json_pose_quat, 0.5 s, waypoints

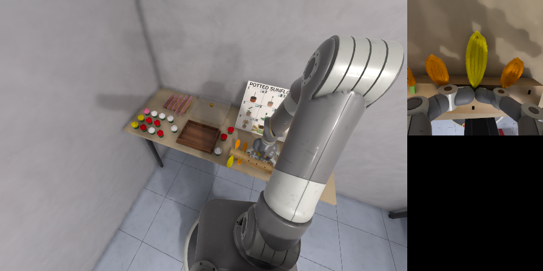R 445 -100 34, -1 -4 -100, -34 -94 4, 0, tips 0 -13 157, 30 120 161, 0 9 160, -30 119 162. Base. Camera 13 164 811, 58 6 -81, 10 -99 0
{"arm": {"position": [0.445, -0.100, 0.034], "rotation": [0.022, 0.985, -0.174, -0.001], "gripper": 0.000, "thumb": [0.000, -0.013, 0.157], "index": [0.030, 0.120, 0.161], "middle": [0.000, 0.009, 0.160], "ring": [-0.030, 0.119, 0.162]}, "base": [0.000, 0.000, 0.000]}

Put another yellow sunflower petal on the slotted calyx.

{"arm": {"position": [0.443, -0.101, 0.056], "rotation": [0.023, 0.985, -0.174, -0.004], "thumb": [0.000, -0.012, 0.158], "index": [0.030, 0.111, 0.167], "middle": [0.000, 0.008, 0.159], "ring": [-0.030, 0.112, 0.167]}, "base": [0.000, 0.000, 0.001]}
